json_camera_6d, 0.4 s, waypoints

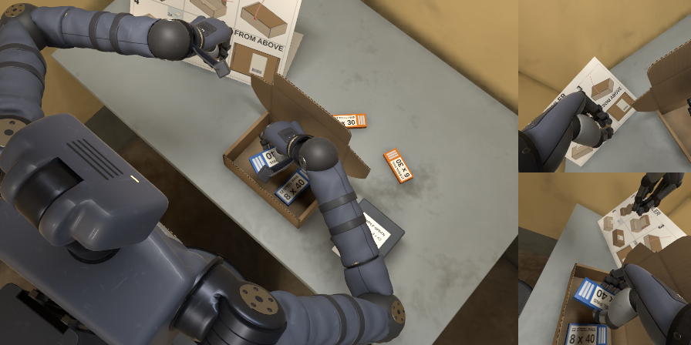R 32 -39 1290, -9 38 92, -46 -84 30, 40, tips 15 17 124, 21 72 125, 4 72 126, -12 72 121, -27 67 109. L -86 -242 1226, 0 33 94, -58 77 -27, 5, tips 15 -34 124, 21 -53 126, 4 -55 126, -12 -55 122, -28 -55 110. Base. Camera 1332, 0 -33 -94
{"right": {"position": [0.032, -0.039, 1.290], "rotation": [-0.884, 0.395, -0.249, -0.458, -0.839, 0.295], "gripper": 0.040, "thumb": [0.015, 0.017, 0.124], "index": [0.021, 0.072, 0.125], "middle": [0.004, 0.072, 0.126], "ring": [-0.012, 0.072, 0.121], "little": [-0.027, 0.067, 0.109]}, "left": {"position": [-0.086, -0.242, 1.226], "rotation": [0.817, 0.546, -0.187, -0.577, 0.771, -0.269], "gripper": 0.005, "thumb": [0.015, -0.034, 0.124], "index": [0.021, -0.053, 0.126], "middle": [0.004, -0.055, 0.126], "ring": [-0.012, -0.055, 0.122], "little": [-0.028, -0.055, 0.110]}, "base": [0.000, 0.000, 0.000]}

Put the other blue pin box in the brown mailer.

{"right": {"position": [0.029, -0.053, 1.320], "rotation": [-0.882, 0.398, -0.253, -0.462, -0.838, 0.292], "gripper": 0.026, "thumb": [0.015, 0.044, 0.118], "index": [0.021, 0.058, 0.122], "middle": [0.005, 0.063, 0.123], "ring": [-0.013, 0.069, 0.121], "little": [-0.027, 0.067, 0.109]}, "left": {"position": [-0.086, -0.241, 1.226], "rotation": [0.817, 0.546, -0.187, -0.577, 0.771, -0.269], "gripper": 0.000, "thumb": [0.015, -0.042, 0.124], "index": [0.021, -0.051, 0.125], "middle": [0.004, -0.051, 0.125], "ring": [-0.012, -0.052, 0.122], "little": [-0.028, -0.053, 0.110]}, "base": [0.000, 0.000, 0.000]}
